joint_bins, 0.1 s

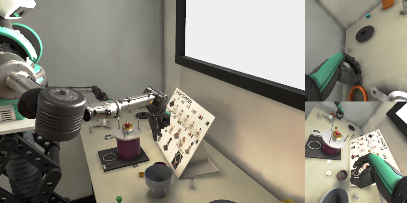R joints 59 62 -72 97 94 -49 -35, 482 -210 205, 0 0 -100, 50 86 0, 29, tips 15 25 125, 23 70 126, 6 69 126, -10 40 66, -21 39 60. L joints 2 35 2 74 33 -42 6, 464 479 16, 0 0 -100, -97 -25 0, 15, tips 14 -30 124, 24 -59 126, 7 -61 125, -10 -40 62, -21 -39 56. Torso joints 370. Base. Camera 172 -972 651, 34 87 -35, 93 -37 -2

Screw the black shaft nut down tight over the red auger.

128 128 128 128 128 128 128 77 128 128 128 128 128 128 128 128 128 128 128 128 128 128 128 128 128 128 128 128 128 128 1 128 128 128 128 128 128 128 128 128 128 128 127 128 128 128 128 128 128 128
